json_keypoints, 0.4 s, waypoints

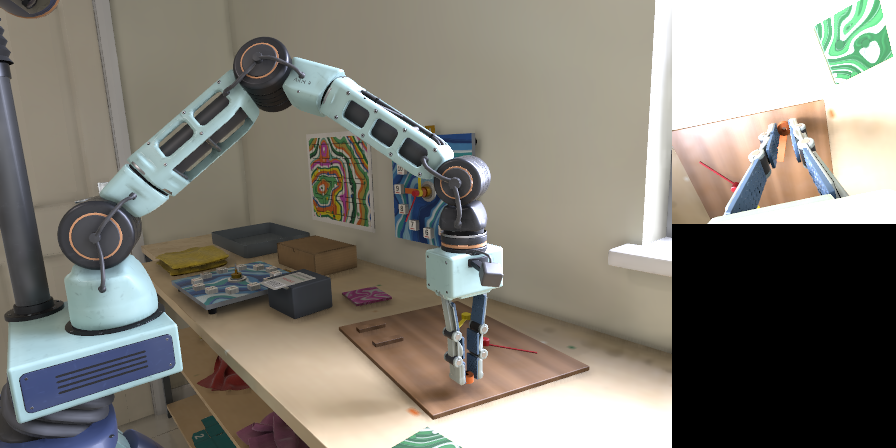R 445 -373 52, 0 0 -100, -99 16 0, 19. Base. Camera -68 -820 404, 54 82 -18, 83 -56 -7
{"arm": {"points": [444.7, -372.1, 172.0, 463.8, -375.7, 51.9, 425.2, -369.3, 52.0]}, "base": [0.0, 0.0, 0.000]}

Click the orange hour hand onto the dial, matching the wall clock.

{"arm": {"points": [439.7, -308.5, 242.0, 449.4, -310.4, 121.9, 429.6, -307.0, 122.0]}, "base": [0.0, 0.2, 0.000]}
